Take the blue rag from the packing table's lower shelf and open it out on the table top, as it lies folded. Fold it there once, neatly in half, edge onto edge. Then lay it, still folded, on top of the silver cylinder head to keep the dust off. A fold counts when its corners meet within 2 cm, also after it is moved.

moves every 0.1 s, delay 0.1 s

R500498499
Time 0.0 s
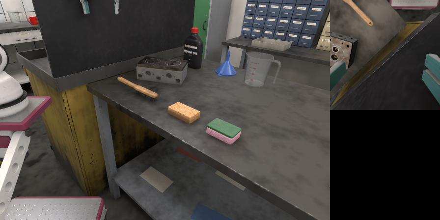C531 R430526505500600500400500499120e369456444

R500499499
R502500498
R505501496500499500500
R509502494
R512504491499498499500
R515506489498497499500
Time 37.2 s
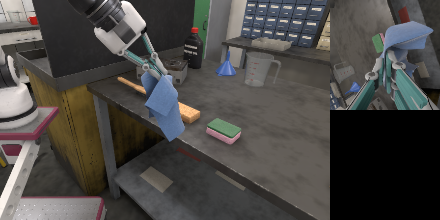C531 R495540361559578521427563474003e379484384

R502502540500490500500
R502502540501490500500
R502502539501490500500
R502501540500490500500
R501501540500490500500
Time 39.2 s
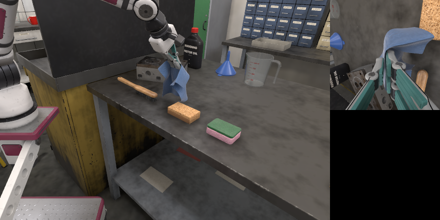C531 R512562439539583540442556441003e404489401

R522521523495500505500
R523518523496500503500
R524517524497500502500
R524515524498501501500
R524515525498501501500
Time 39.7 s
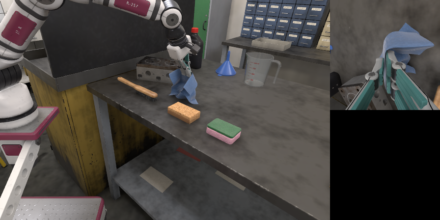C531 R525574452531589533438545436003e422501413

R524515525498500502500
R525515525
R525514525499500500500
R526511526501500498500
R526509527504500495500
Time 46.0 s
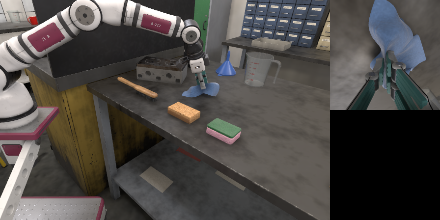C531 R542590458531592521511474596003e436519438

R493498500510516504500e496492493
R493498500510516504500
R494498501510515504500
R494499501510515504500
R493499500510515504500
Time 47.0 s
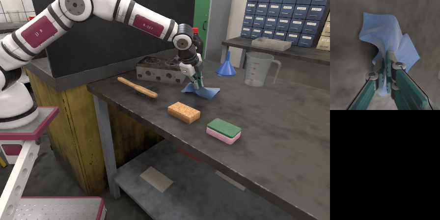C531 R536591460533588534561452563003e432511434

hold
hold
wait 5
R501491501501500499500
R503484502502500498500
R505477504502500497500
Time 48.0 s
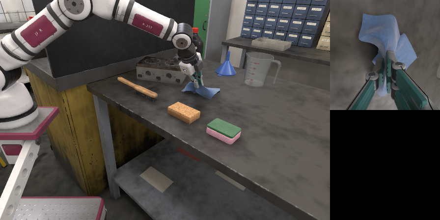C531 R537589460534587535561451562003e432511434

R506474506503500497500
R507471508504500497500
R508472508503500497500
R509472510503500497500
R509473511502500497500
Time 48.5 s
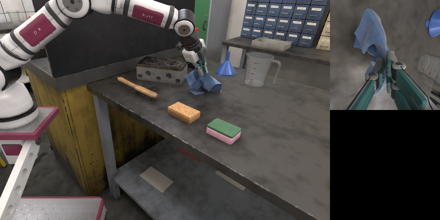C531 R541575464539583540558444559003e430509434

R510474511502500498500
R510476512502500498500
R511477511502500498500
R510477511502500498500
R508481509
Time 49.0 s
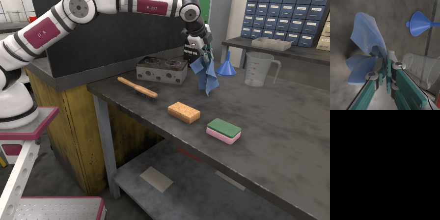C531 R547563471542580542556440557003e433513437

R505486506501500499500
R502492502
R500496500
hold
hold
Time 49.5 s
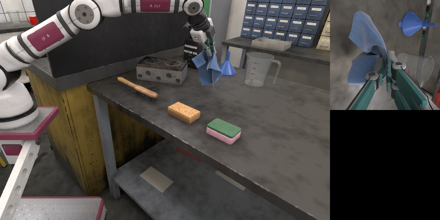C531 R549558474543580543556439557003e436518438

hold
hold
hold
hold
hold
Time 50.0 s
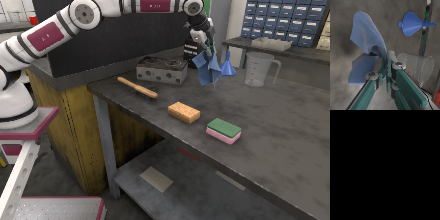C531 R549558474543579543555439557003e436518438

hold
hold
hold
hold
hold
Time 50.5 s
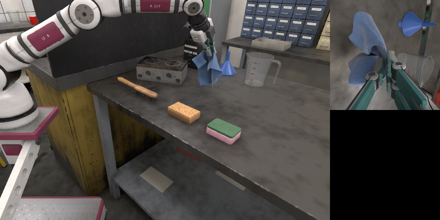C531 R549558474543579543555439557003e436518438

hold
hold
hold
R500502494
R501508489
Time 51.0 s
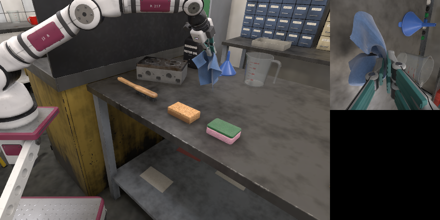C531 R549558474543579543555439557003e436518438

R500513485499501501500
R497517485499501502500
R493518485498500502500
R489518485496500503500
R486517486495500505500
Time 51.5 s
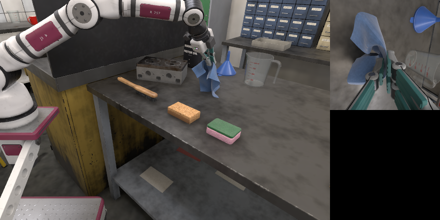C531 R548568466541582541557442558003e436517435

R484516487495500506500
R482515488493500507500
R481515488492500508500
R482513489492500508500
R482512488492500508500
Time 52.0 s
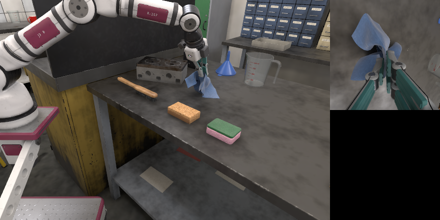C531 R539578459530590530564457564003e433514436

R482509489492500508500
R482507489491500509500
R483506491491499509500
R484505491492500508500
R484504490492500508500
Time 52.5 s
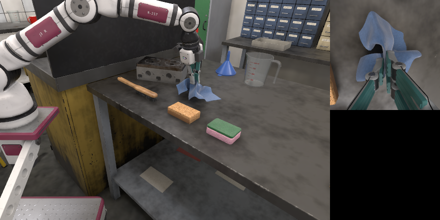C531 R530583454515598515569478570003e433515440

R484503491492500509500
R486502492493500508500
R489501494494500505500
R494499496497500503500
hold
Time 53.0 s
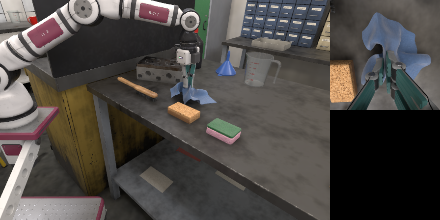C531 R523585450503600503570496571003e434517443

hold
hold
hold
hold
hold
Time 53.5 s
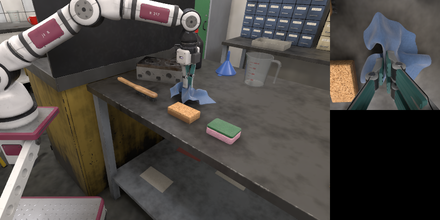C531 R523585450502600503570497571003e435517443

hold
hold
hold
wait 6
R499497500500500499500
R501493502503500497500
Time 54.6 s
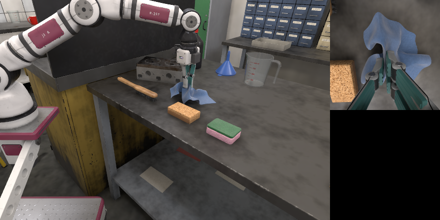C531 R523585450502600503570497571003e435517443

R503487504506500494500
R506479506509500491500
R508475510511500489500
R510474511512500488500
R511474512512500488500
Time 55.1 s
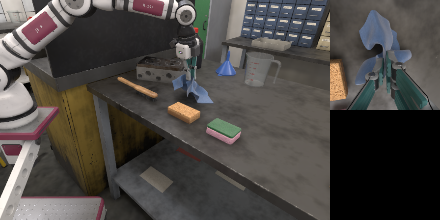C531 R527577454517597517568476569003e430509440

R514474514511500488500
R515475516510500489500
R517478519510500490500
R518480519509500491500
R518484520508500492500
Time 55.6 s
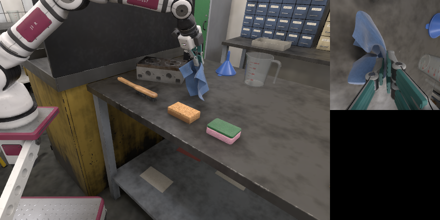C531 R535565463535587535561450562003e426504436

R518487521507500493500
R518491521505500495500
R517493520504500496500
R513495516503500497500
R509496511502500498500
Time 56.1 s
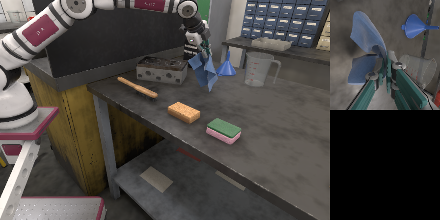C531 R545560475543579544555439556003e431511438

R504497505
R501498501
hold
hold
hold
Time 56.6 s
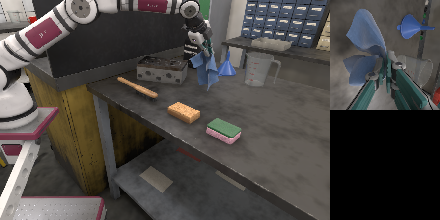C531 R547560477544578544555437556003e433514440

hold
hold
hold
hold
hold
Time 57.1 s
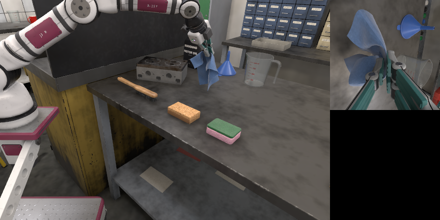C531 R547560477544578545555437556003e433514439

hold
hold
hold
hold
hold
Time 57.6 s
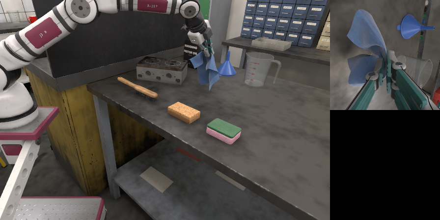C531 R547560477544578544555437556003e433514439

hold
R496502495
R492506490499500501500
R487506485
R484506481498499502500
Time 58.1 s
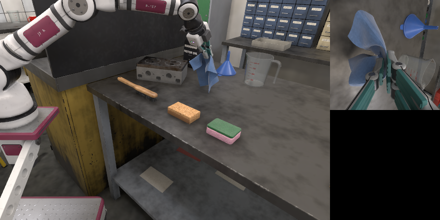C531 R545562474543579544555438556003e432512439

R482504479498500502500
R482504479498500502500
R482504480497500503500
R482506479496500505500
R483508480495500506500
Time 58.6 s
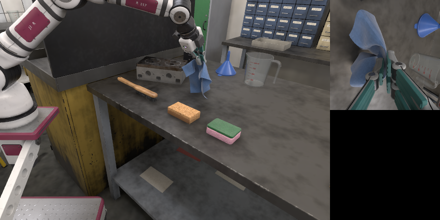C531 R536566464540582540558443559003e426503434

R484511481494500506500
R484512483492500507500
R484514483491500508500e502502501
R486515485491500509500e505506503
R488515486491500510500
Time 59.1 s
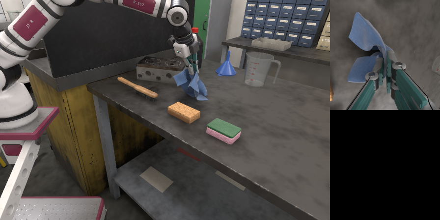C531 R528574454528592528564460565003e424501434

R489515490490500510500
R491515492490500510500
R491513493490500510500
R492513493490500510500
R493510495491500508500
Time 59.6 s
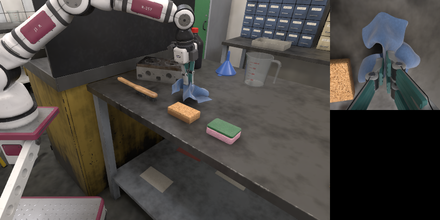C531 R523582449511599511569485570003e429508439

R494507496493500507500
R496502497
hold
hold
hold
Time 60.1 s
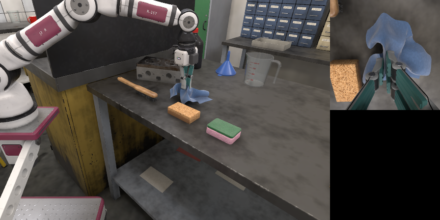C531 R521585447503600502570496571003e433514442

hold
hold
hold
hold
hold
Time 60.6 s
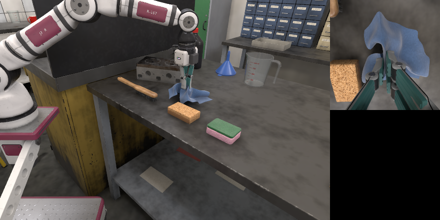C531 R521585448503600503570496571003e433514442

hold
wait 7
R503492503503500497500
R506485508506500494500
R509478511509500491500
R511474514511500489500
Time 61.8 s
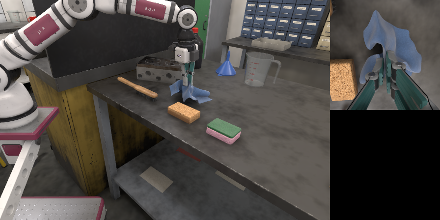C531 R523582450509599508570488571003e431512441

R514471517512500488500
R515471520512500488500
R517473522512500489500
R518474525511500489500
R520477528510500489500
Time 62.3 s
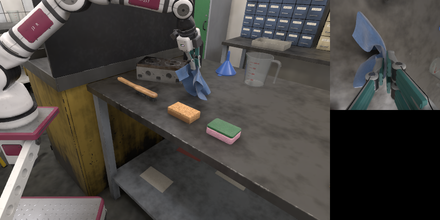C531 R532567461529591530564459565003e427505438

R520480529509500490500
R520485531509500492500
R520490532508500492500
R521496532507500492500
R521499532507500493500
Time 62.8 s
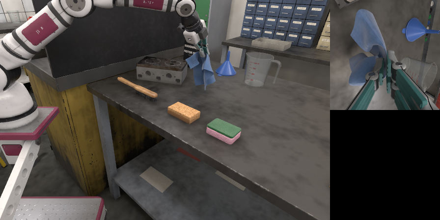C531 R543560479543579543555439557003e430509440

R519501529506500494500
R516500527506500495500
R512500521505500496500
R509500513503500497500
R504498506
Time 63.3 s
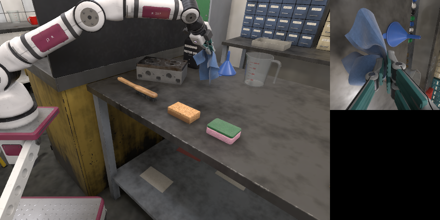C531 R553562493549571551550429550003e436521445

hold
R499497499500500499500
hold
hold
R499498499
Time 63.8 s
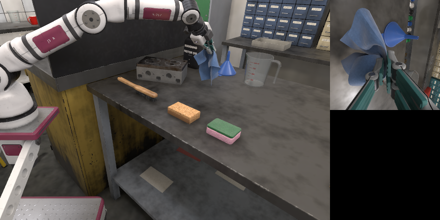C531 R553562494550570551549429550003e437522446

hold
hold
hold
hold
hold
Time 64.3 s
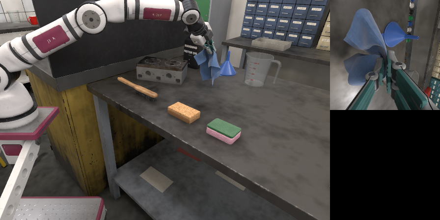C531 R553562494550570551549429550003e437523446

hold
hold
hold
hold
hold
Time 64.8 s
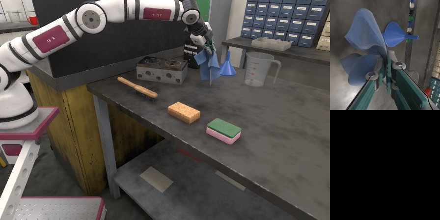C531 R553562494550570551549429550003e437523446

hold
hold
hold
hold
hold
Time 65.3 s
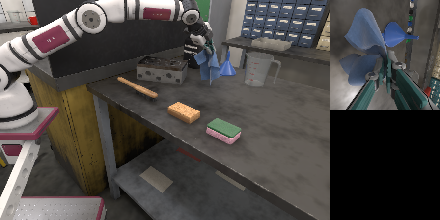C531 R553562494550570551549429550003e437523446

hold
hold
hold
hold
hold
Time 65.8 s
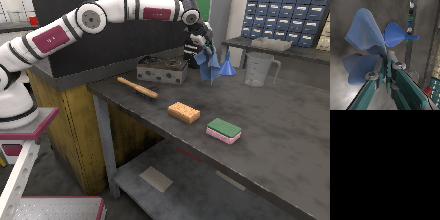C531 R553562494550570551549429550003e437523446

hold
hold
hold
hold
hold
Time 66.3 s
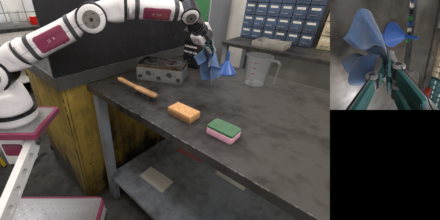C531 R553562494550570551549429550003e437523446

hold
hold
hold
hold
hold
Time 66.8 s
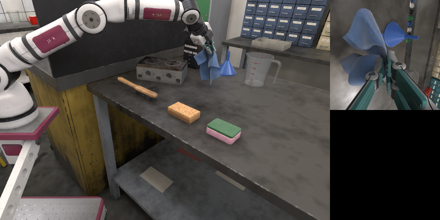C531 R553562494550570551549429550003e437523446

R499497500498501499500
R498496500495503498500
R498495500491504496500
R498493499489505495500
R498494500488505496500
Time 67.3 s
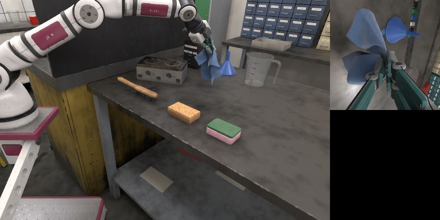C531 R553561495555572542548432555003e435519449

R498493499488505496500
R498494499488505495500
R498493499488505495500
R498494500488505495500
R498494500488505496500
